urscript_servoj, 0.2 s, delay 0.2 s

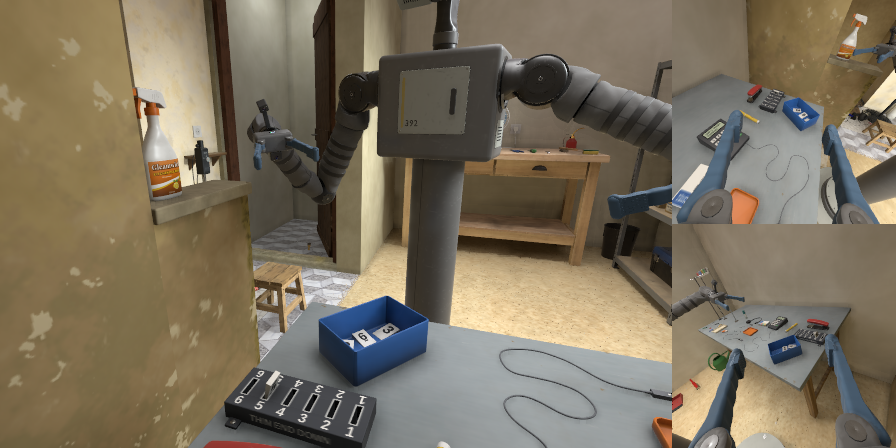R joints -10 25 32 137 -113 92 -60, 404 -239 310, 56 80 -22, 80 -59 -9, 124. L joints 4 65 6 89 -76 86 -96, 514 413 279, 41 -84 -36, -89 -45 1, 124. Camera 1058 305 394, -81 -51 -28, -53 85 -1
servoj([-0.1710, 0.4280, 0.5552, 2.3876, -1.9665, 1.6036, -1.0411]) # right
rq_move(0) # right
servoj([0.0776, 1.1393, 0.0979, 1.5566, -1.3224, 1.4979, -1.6830]) # left
rq_move(0) # left

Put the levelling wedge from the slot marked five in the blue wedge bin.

servoj([0.0435, 0.4604, 0.1591, 2.3873, -2.4754, 1.5684, -0.6592]) # right
rq_move(16) # right
